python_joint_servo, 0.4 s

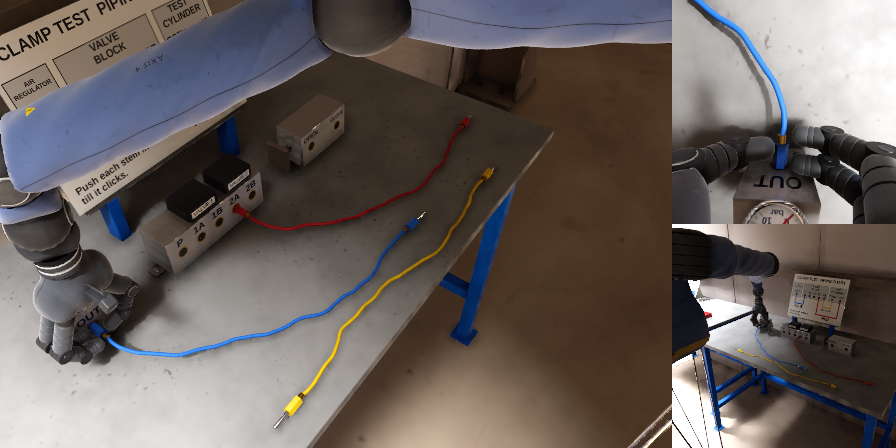R joints 80 -10 -110 44 -70 5 59, 889 194 38, 1 0 -100, 4 100 0, 16, tips 0 -21 158, 15 17 159, -15 18 159. Torso joints 885. Base. Camera 311 398 807, 38 -57 -73, -83 -55 -1
arm.servo_j([1.404, -0.170, -1.914, 0.768, -1.228, 0.094, 1.029])
arm.gripper.move(0.016)
arm.move_thumb(0.000, -0.021, 0.158)
arm.move_index(0.015, 0.017, 0.159)
arm.move_middle(-0.015, 0.018, 0.159)
torso.move(0.885)
base.move(0.000, 0.000, 0.000)

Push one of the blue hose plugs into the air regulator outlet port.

arm.servo_j([1.448, -0.089, -1.854, 0.972, -1.281, 0.040, 1.138])
arm.gripper.move(0.026)
arm.move_thumb(0.000, -0.025, 0.159)
arm.move_index(0.015, 0.023, 0.160)
arm.move_middle(-0.015, 0.024, 0.161)
